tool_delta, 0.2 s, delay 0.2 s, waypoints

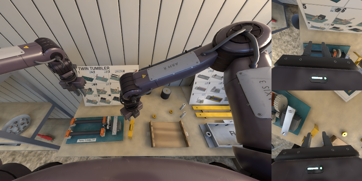R -19 510 224, 0 100 1, 78 -1 63, 36. L -339 449 347, 0 100 0, 100 0 3, 30. Base. Head 0 50. Camera 625, 0 77 64, 100 0 0

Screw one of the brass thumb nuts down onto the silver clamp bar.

R481547500500500466500 L500499500500499499500 B500501500 E500500
